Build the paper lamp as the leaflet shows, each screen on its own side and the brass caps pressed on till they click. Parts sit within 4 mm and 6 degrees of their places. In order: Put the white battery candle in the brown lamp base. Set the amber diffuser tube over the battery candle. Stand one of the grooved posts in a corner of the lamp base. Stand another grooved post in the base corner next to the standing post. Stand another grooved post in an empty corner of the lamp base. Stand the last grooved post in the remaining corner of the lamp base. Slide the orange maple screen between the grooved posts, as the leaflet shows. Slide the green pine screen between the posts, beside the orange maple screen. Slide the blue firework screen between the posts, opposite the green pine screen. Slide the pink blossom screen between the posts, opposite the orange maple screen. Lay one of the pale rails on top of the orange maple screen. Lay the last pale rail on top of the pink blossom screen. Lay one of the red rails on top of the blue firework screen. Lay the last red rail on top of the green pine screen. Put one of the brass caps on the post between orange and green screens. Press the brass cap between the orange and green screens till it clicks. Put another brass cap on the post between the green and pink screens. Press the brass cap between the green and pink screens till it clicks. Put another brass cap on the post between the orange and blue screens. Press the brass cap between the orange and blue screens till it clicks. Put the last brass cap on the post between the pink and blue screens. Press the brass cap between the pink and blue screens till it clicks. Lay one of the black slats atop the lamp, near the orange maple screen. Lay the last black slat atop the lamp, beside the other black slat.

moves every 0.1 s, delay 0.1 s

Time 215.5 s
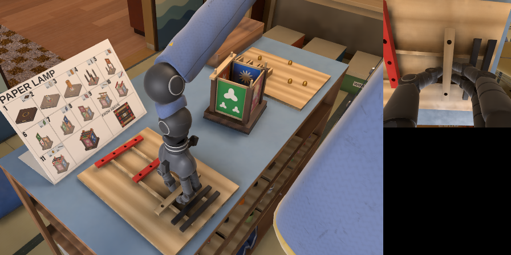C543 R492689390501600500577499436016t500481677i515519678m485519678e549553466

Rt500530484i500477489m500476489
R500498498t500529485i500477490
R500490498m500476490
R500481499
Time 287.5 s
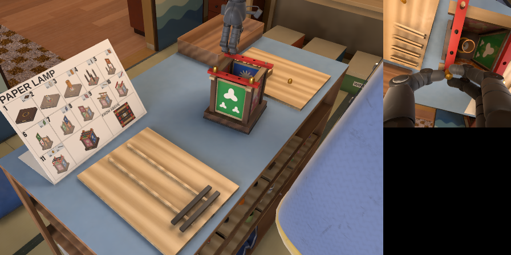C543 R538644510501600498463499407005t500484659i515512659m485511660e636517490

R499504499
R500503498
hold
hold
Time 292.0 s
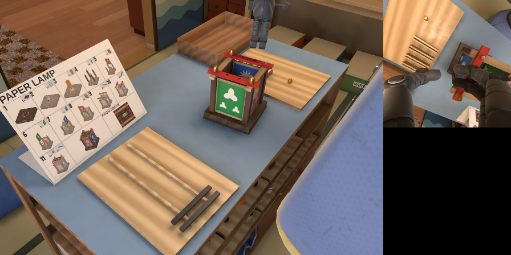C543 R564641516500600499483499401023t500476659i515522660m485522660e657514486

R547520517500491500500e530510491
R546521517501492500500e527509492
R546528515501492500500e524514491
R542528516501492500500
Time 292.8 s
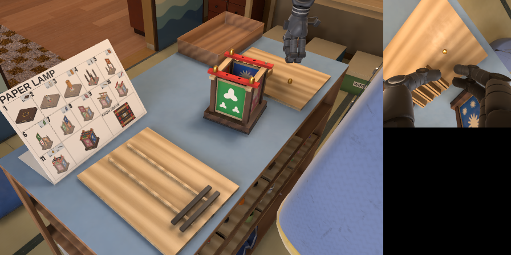C543 R600667530500600498508498400023t500476659i515522660m485522660e678523480

R515542504501496500500e491519503
R508534501501497500500e490517503
R503525499501498500500e493514501
R500512498e495508501
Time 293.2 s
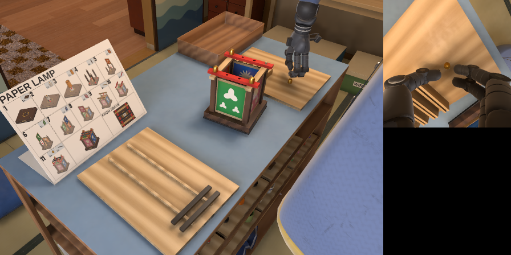C543 R606684532501600498513498401023t500476659i515522660m485522660e675530481

hold
hold
hold
hold
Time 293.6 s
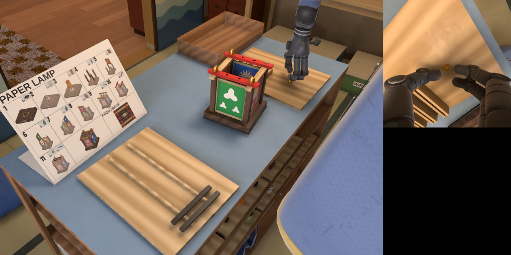C543 R606686532500600499514499401023t500476659i515522660m485522660e675532481

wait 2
R500506500501500500500
R500514500
R500516500
R499514499
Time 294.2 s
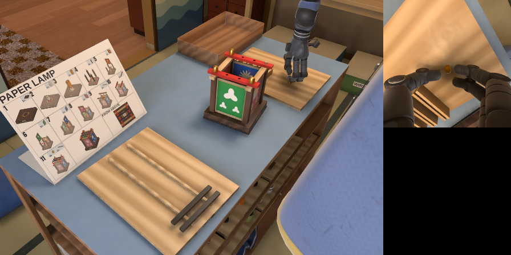C543 R606689533500600500514500401023t500476659i515522660m485522660e673533481

R499512499
R500510498
R500505498
hold
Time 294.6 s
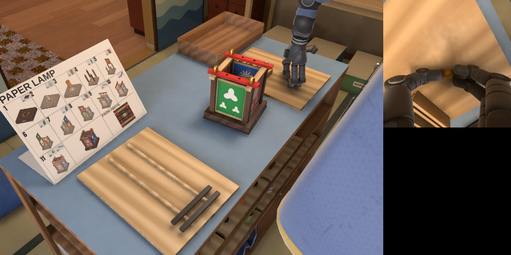C543 R606695533500600500514500401023t500477658i515522660m485522660e671537482

Ri500500501
Rt500503501i500497501m500497501
Rt500504501i500496501m500496501
Ri500496501
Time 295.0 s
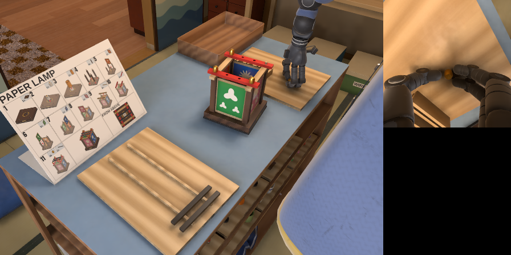C543 R606695533500600500514500401021t500478658i515521660m485521660e671537482

Rt500504500i500495500m500495500
Ri500495500m500495500
Rt500503500i500495500m500495500
Rt500503500i500496500m500496500
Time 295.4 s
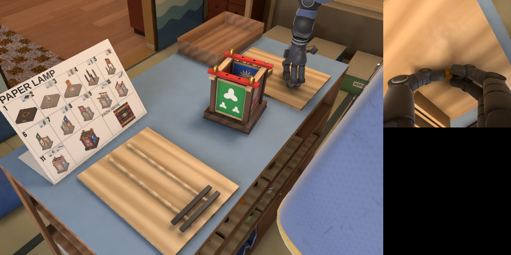C543 R606695533500600500514500401011t500482658i515515659m485515660e671537482

Rt500500501i500499501m500496501
Rt500498501i500501501m500496501
Rm500496500
Rt500498500m500495500
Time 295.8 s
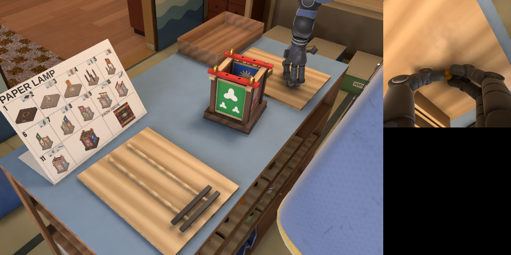C543 R606695533500600500514500401008t500482658i515514660m485511660e671537482

Rt500501500i500499500m500501500
Rt500504499i500498500m500500499
Rt500506498i500497499m500499499
hold
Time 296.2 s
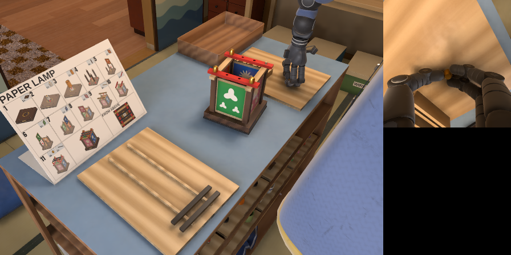C543 R606695533500600500514500401006t500483658i515514659m485510659e671537482

R500499499i500496499
R500498499m500497499
hold
R500497498
R500494498
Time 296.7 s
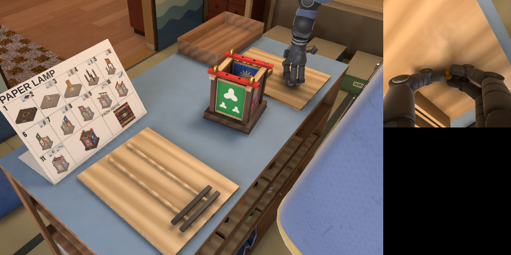C543 R606695533500600500514500401005t500484658i515513659m485509659e671537482

R500491499
R500487499
R500483498i500495498
R500483499e501492500
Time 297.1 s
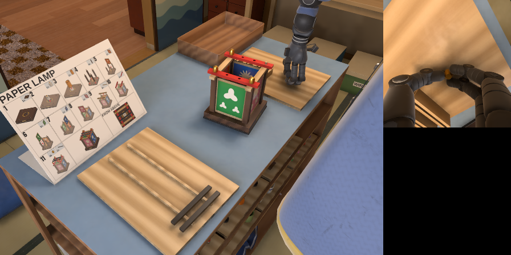C543 R606692533500600500514500401005t500484658i515513660m485509659e672536481

R500485499
R499490499
hold
hold
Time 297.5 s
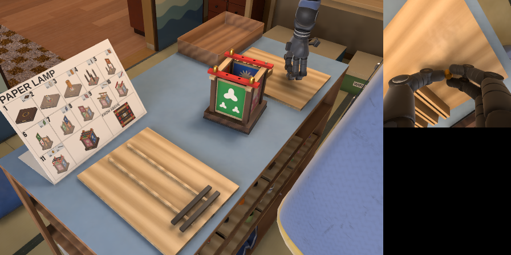C543 R606687533500600500514500401004t500484658i515513660m485509659e674532481

R497488495500502500500
R492477490500505500500
R486466484500508500500
R480460478500510500500
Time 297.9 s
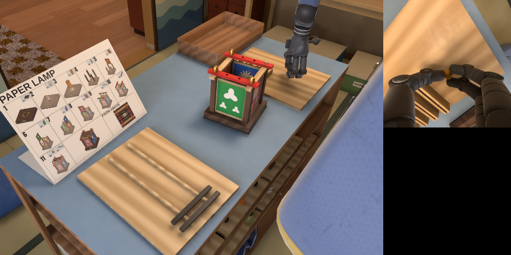C543 R604683531500600500510500401004t500484658i515513660m485509659e676530480

R476457475500510500500e502485500
R474456473500510500500
R472457472499511500500
R472458471499511499500
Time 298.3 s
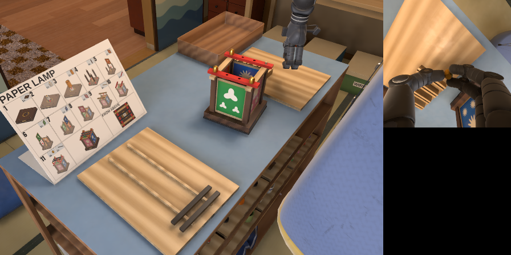C543 R595666522500600501496501400004t500484658i515513660m485509659e679524479

R471459470499511499500
R470461468499511500500e489486504
R469463467499512500500
R468465466499513500500
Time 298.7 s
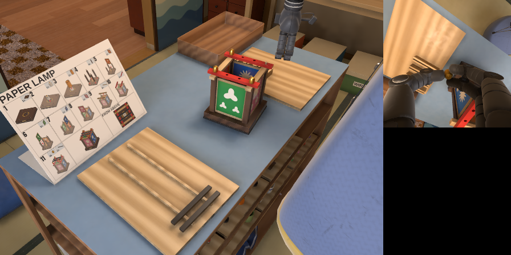C543 R583649510500600501480501402004t500484658i515513660m485509659e677518480

R467474465499513499500
R469486468499513499500
R477501477499510500500
R489512488499507500500e490506504
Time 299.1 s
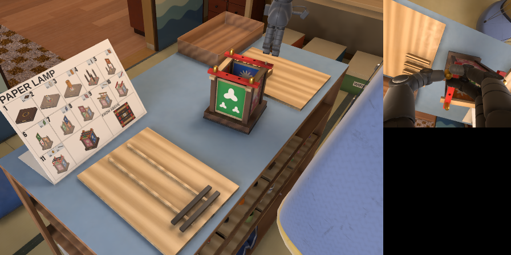C543 R570638496500600501461502408004t500484658i515513660m485509659e669515483

R497511495e495504502
hold
hold
hold
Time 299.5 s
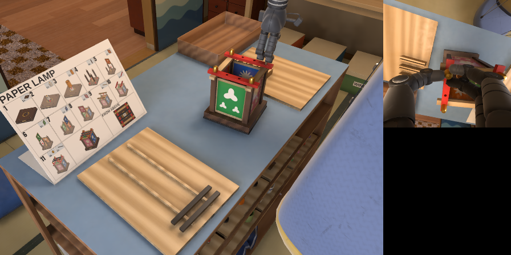C543 R567642494501600501456501410004t500484658i515513660m485509659e666516484

hold
hold
hold
R499503497500500499500t500504499i500495497m500498500
R498507496499500499500
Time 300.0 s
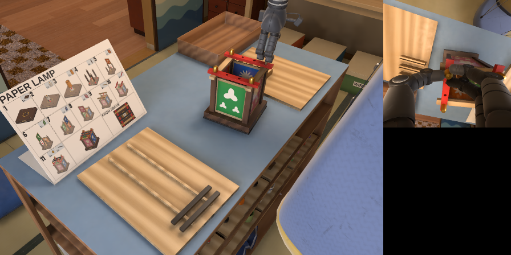C543 R567642494500600501456501410004t500484658i515513660m485509659e666516484

R497507497499500499500
R498505498
R500504498
R500504498
